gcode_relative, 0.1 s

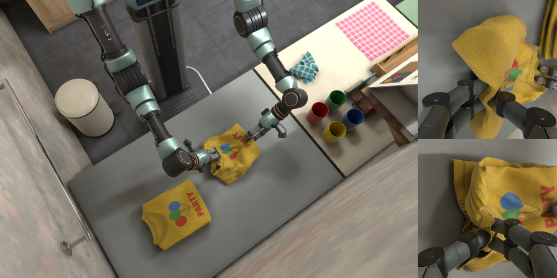R 555 -87 72, -2 57 -82, -3 82 57, 0, tips 0 -6 143, 12 8 146, -12 7 144. L 551 74 72, 3 -69 -73, 3 -73 69, 0, tips 0 8 147, 12 -6 148, -12 -6 149. Base. Camera 819 -263 1197, -28 17 -94, 48 88 1

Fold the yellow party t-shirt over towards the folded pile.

T1 G91 G1 X3.5 Y-8.2 Z0.2 A0.0 B0.0 C-0.3 S0.0
T2 G91 G1 X4.4 Y-7.8 Z0.1 A-0.1 B-0.2 C-0.4 S0.0
M100 (base) -4.2 4.6 0.3
